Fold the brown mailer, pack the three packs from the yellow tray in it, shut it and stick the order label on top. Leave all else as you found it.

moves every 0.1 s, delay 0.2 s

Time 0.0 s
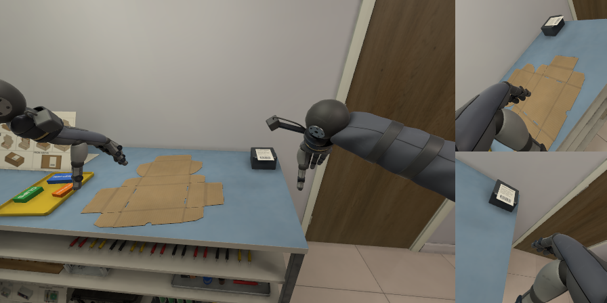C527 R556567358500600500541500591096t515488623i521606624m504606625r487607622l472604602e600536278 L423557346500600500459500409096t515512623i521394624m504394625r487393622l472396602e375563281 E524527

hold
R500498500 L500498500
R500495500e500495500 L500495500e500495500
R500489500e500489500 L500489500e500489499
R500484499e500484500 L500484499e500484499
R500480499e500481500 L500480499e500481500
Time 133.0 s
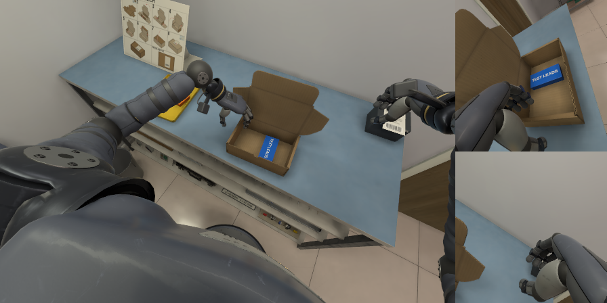C560 R595579331499595531542472587030t515524625i521569625m504570626r488570622l472572609e615595244 L506625359500600500400500502062t515492624i521415625m504415625r488414622l473413609e415593323 E526560

L456504529500483500500
L456504529500483501500
L456504530500483501500
L457505530500482500500
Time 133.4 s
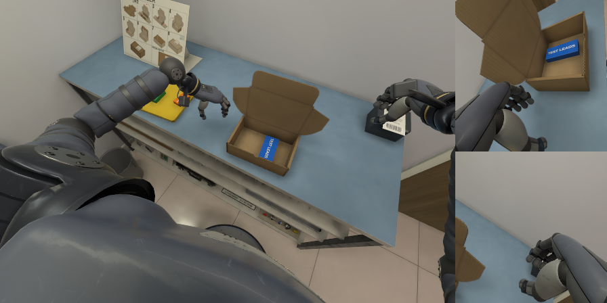C560 R595579331499595531542472587030t515524625i521569625m504570626r488570622l472572609e616595244 L486626372501600500403501476062t515492624i521415625m504415625r488414622l473413609e403587317 E526560

L457505530500483500500
L456505530500483501500
L457505531500483501500
L457506530500483500500
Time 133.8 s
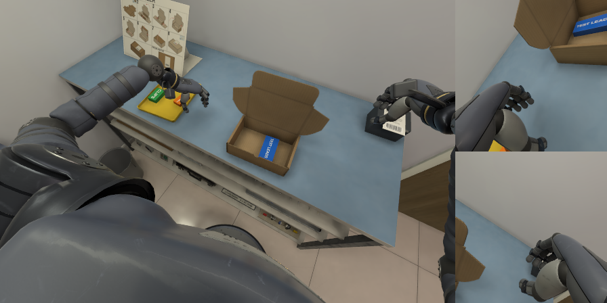C560 R595579331499595531542472587030t515524625i521569625m504570626r488570622l472572609e616595244 L467628385501600500412500452062t515492624i521415625m504415625r488414622l473413609e396582313 E526560

L457505530501484500500
L456505530501484501500
L456504529500485501500
L456504529500485500500
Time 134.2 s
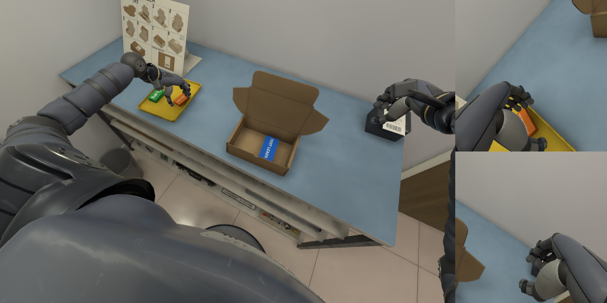C560 R595579331499595531542472587030t515524625i521569625m504570626r488570622l472572609e615595244 L449630398501600500427500432062t515492624i521415625m504415625r488414622l473413609e394579312 E526560

L455505528501485500500
L456504526501486501500
L463503521500489501500
L473502516500492500500
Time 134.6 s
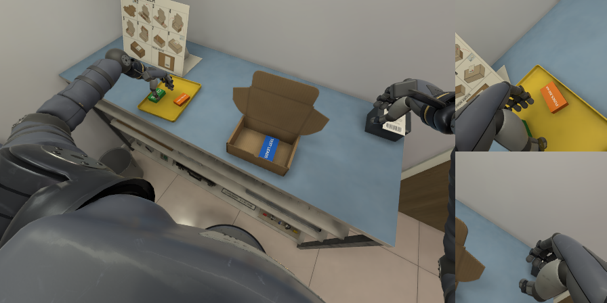C560 R595579331499595531542472587030t515524625i521569625m504570626r488570622l472572609e615595244 L429632410501600500444500417062t515492624i521415625m504415625r488414622l473413609e396580315 E526560

L485501509500495500500
hold
hold
hold
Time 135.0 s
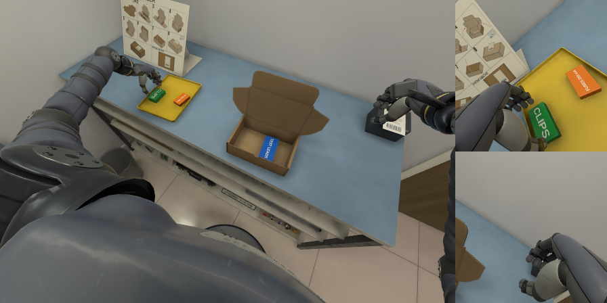C560 R595579331499595531542472587030t515524625i521569625m504570626r488570622l472572609e616595244 L417633417501600500456500410062t515492624i521415625m504415625r488414622l473413609e399580318 E526560

L500510500t500504500i500496500m500496500r500496500l500498500
L501521500t500511500i500489500m500489500r500489500l500492497
L501524500r500489500l500491497
L500520500i500493500
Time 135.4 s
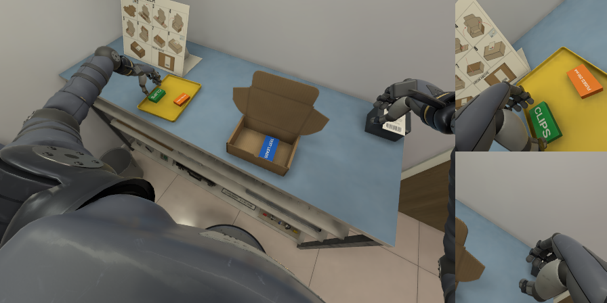C560 R595578331499595531542472587030t515524625i521569625m504570626r488570622l472572609e616595244 L417635417501600500456500410063t515492624i521414625m504414625r488414622l472412609e399580318 E526560

L500512500501500501500l500496499
hold
L500500499500500500500
hold
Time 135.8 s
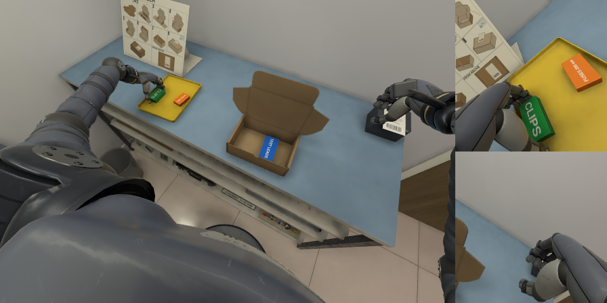C560 R595579331499595531542472587030t515524625i521569625m504570626r488570622l472572609e616595244 L417643417500600500456500410084t515503624i521404625m504404625r488403622l472403606e402584318 E526560

Lt500495500i500504500m500504500r500503500l500504502
Lt500494500i500505500m500505500r500504500l500505502
Li500505500m500505500r500504500
Lt500495500i500505500m500505500r500504500l500504501
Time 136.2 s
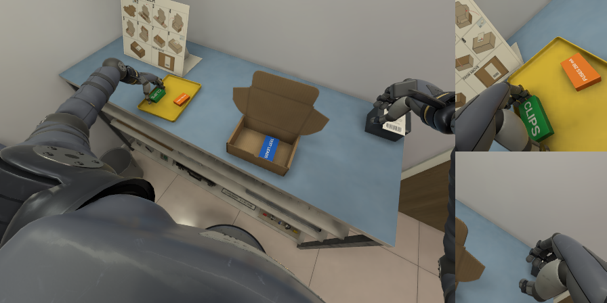C560 R595579331499595531542472587030t515524625i521569625m504570626r488570622l472572609e616595244 L417643417500600500456500410083t515502624i521404625m504404625r488403622l473405607e402584318 E526560

Lt500495500i500505500m500505500r500504500l500506501
Lt500499500i500501500m500501500r500504500
Lt500494500i500502500r500506500l500501500
Lt500489501i500504501m500501500
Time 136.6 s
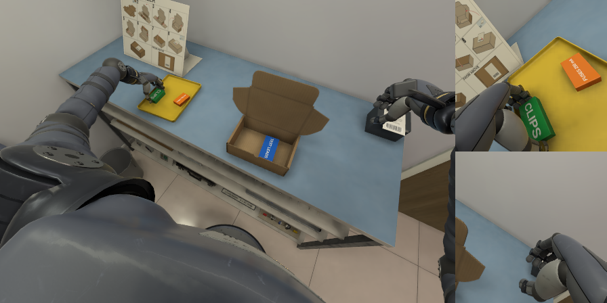C560 R595579331499595531542472587030t515524625i521569625m504570626r488570622l472572609e616595244 L417643417500600500456500410072t515497624i521410625m504410625r488409622l473412609e402584318 E526560

Lt500485501i500507501m500503500
Lt500486500r500501500
Li500508500m500505500r500501500
hold
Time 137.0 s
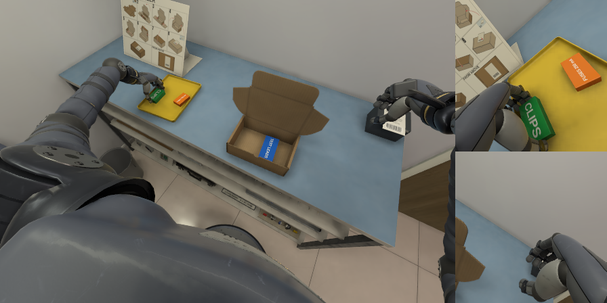C560 R595579331499595531542472587030t515524625i521569625m504570626r488570622l472572609e616595244 L417643417500600500456500410071t515495625i521410626m504409625r488413622l473413609e402584319 E526560

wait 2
L501498500
L501487500
L504476497
L519477488
L536483478
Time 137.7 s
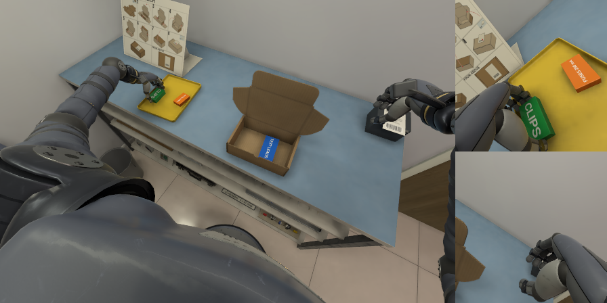C560 R595579331499595531542472587030t515524625i521569625m504570626r488570622l472572609e616595244 L417641417500600500456500410070t515495625i521410626m504410625r487413622l473413609e402583318 E526560

L545488472
L547490470
L548492469
L547492469
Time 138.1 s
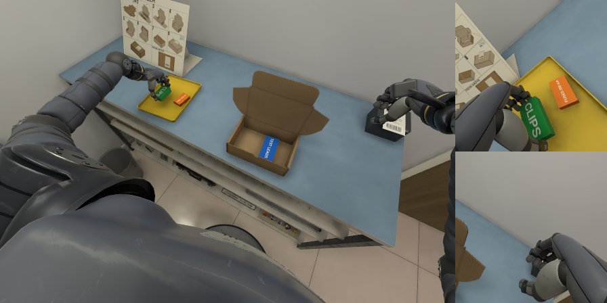C560 R595579331499595531542472587030t515524625i521569625m504570626r488570622l472572609e616595244 L430633409500600500456500410070t515495625i521410626m504410625r487413622l473413609e395580313 E526560

L546493469
L546493469
L546493468
L546492468
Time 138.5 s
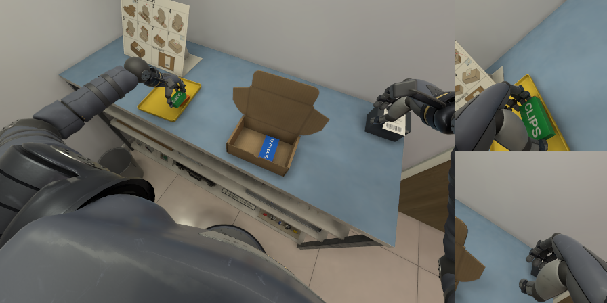C560 R595579331499595531542472587030t515524625i521569625m504570626r488570622l472572609e616595244 L450630396500600501456500410070t515495625i521410626m504410625r487413622l473413609e392580310 E526560

L546493468
L546494468
L546494469
L546494469
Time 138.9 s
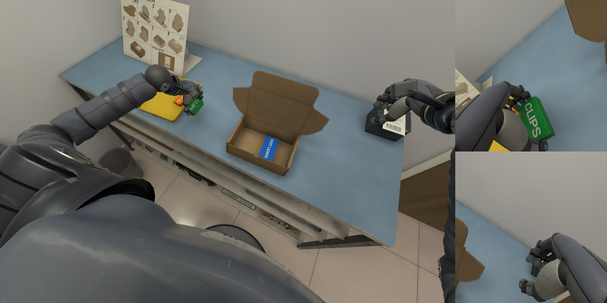C560 R595579331499595531542472587030t515524625i521569625m504570626r488570622l472572609e616595244 L470627382500600500456500410070t515495625i521410626m504410625r487413622l473413609e396586310 E526560

L547494469
L547494469
L547495470
L548496471e543519510
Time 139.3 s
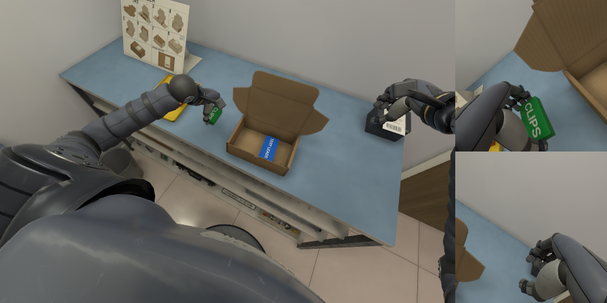C560 R595578331499595531542472587030t515524625i521569625m504570626r488570622l472572609e616595244 L490625369500600500456500410070t515495625i521410626m504410625r487413622l473413609e408596313 E526560

L548496472e546517509
L547497473e548515507
L541498478e543512504
L532498484e534507503
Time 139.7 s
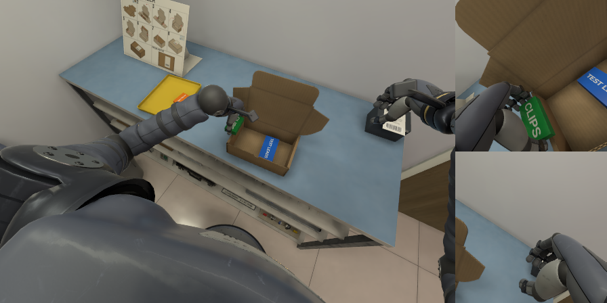C560 R595579331500595531542472587030t515524625i521569625m504570626r488570622l472572609e615595244 L510623357500600500456500410070t515495624i521410626m504410625r487413622l473413609e426604317 E526560

L517499491
L505500497
hold
hold
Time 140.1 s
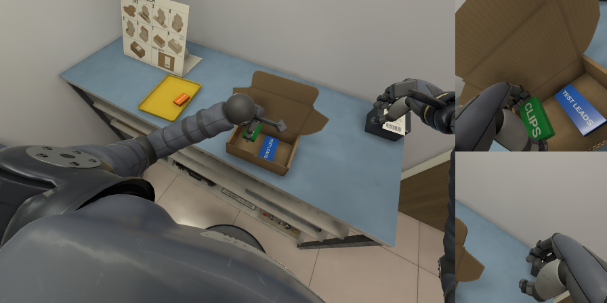C560 R595579331499595531542472587030t515524625i521569625m504570626r488570622l472572609e615595244 L524622349500600500456500410070t515495625i521410626m504410625r487413622l473413609e440608319 E526560

L500509500500499500500i499507500r501502500
L500519500
L499529500
L499536500
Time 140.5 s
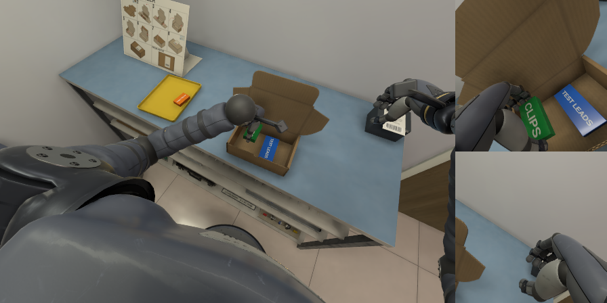C560 R595579331499595531542472587030t515524625i521569625m504570626r488570622l472572609e615595244 L524623350500600500456500410070t515495625i521410626m504410625r487413622l473413609e440608318 E526560

L499535500
L499528500
L500520500
L500514500
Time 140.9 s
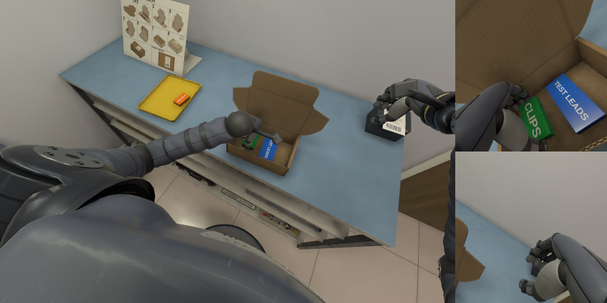C560 R595579331499595531542472587030t515524625i521569625m504570626r488570622l472572609e616595244 L524637349500600500457500410070t515495624i521410625m504410626r488414622l473413609e437611313 E526560

L500506500
hold
hold
L500500500
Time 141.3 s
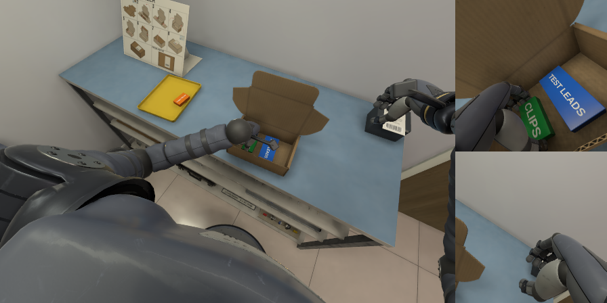C560 R595579331499595531542472587030t515524625i521569625m504570626r488570622l472572609e615595244 L524644350500600500457500410070t515495624i521410625m504410625r488414622l473413609e436613311 E526560

Lt500490500i499506500m500503500r501501500
L500499500t500497500i500502500m500501500r500501500
L500496500t500501500i500499500m500499500r500499500l500499500
L500485500t500502500i500498500m500498500r500498500
L499473500t500503500i500496500m500496500r500496500l500497500e503493511
L496461502t500503500i500496500m500496500r500495500l500496499e502489516
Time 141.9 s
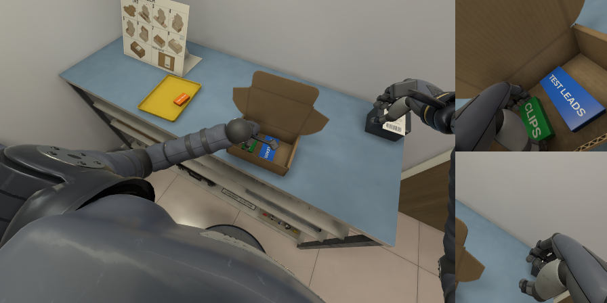C560 R595579331499595531542472587030t515524625i521569625m504570626r488570622l472572609e615595244 L524642350500600500457500410073t515497624i521409625m504409626r488413622l473412609e436613311 E526560

L490457504t500503500r500495500l500496499
L475469511500501500500m500499500r500495500l500494498
L460486518500502500500
L453496524500502500500t500501500
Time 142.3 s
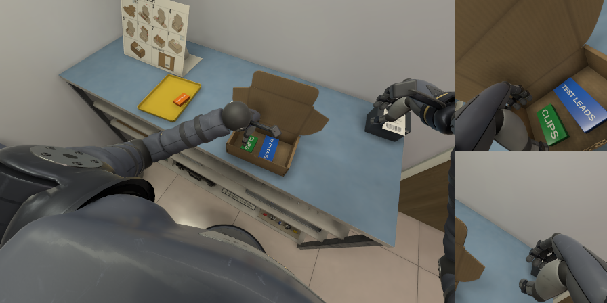C560 R595579331499595531542472587030t515524625i521569625m504570626r488570622l472572609e615595244 L521626351500600500456501410080t515500624i521405625m504405626r488408622l473408608e436609316 E526560

L454498528500502500500
L457500531500503500500
L459503533500503500500
L460504535500502500500
